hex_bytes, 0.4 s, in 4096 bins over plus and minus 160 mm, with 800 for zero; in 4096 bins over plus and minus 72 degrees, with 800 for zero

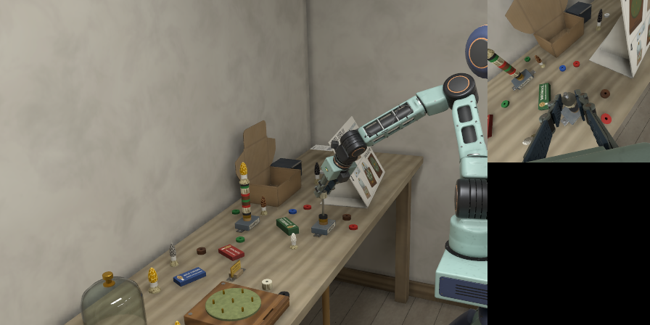R 232 736 1861, -28 77 58, 90 0 44, 31. Base. Camera 891, -2 31 95, 100 7 0

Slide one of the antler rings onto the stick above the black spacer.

639800A2F80B803808DBF800800800
